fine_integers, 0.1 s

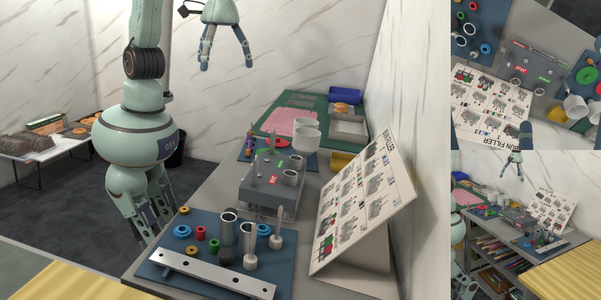R 365 -188 425, 0 0 -100, 0 100 0, 142, tips 0 -82 147, 71 41 147, -71 41 147. Base. Camera 693 -939 543, -33 85 -41, 92 39 5
36499,-18838,42547,1,31410,-11,14210,0,-8182,14668,7072,4076,14674,-7073,4076,14674,0,0,0

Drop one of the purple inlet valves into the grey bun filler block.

36357,-18833,42647,1,31417,-15,14210,0,-8180,14669,7070,4075,14675,-7071,4074,14675,2772,1510,395
